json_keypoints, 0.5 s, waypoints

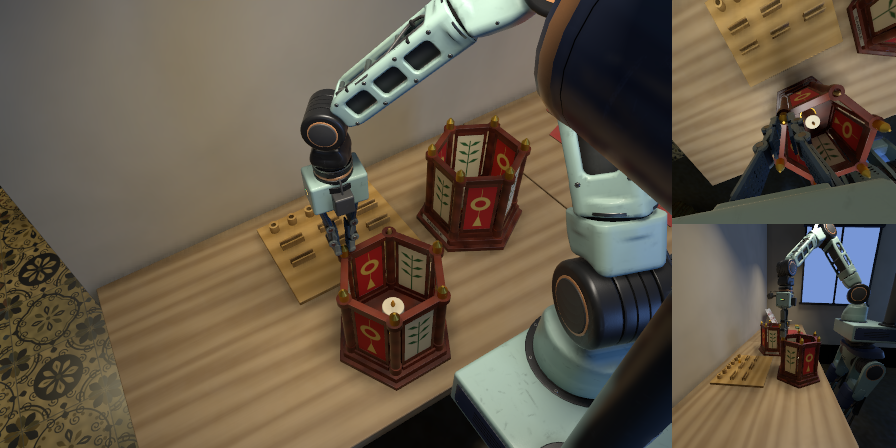R 423 164 252, 1 0 -100, -18 -98 0, 14. Base. Camera -132 400 984, 61 -25 -75, -48 -87 -10
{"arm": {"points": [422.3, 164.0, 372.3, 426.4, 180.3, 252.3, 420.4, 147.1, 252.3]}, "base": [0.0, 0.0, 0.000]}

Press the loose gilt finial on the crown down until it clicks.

{"arm": {"points": [423.3, 163.3, 372.4, 426.3, 179.2, 252.5, 420.6, 147.8, 252.4]}, "base": [0.0, -0.1, 0.000]}
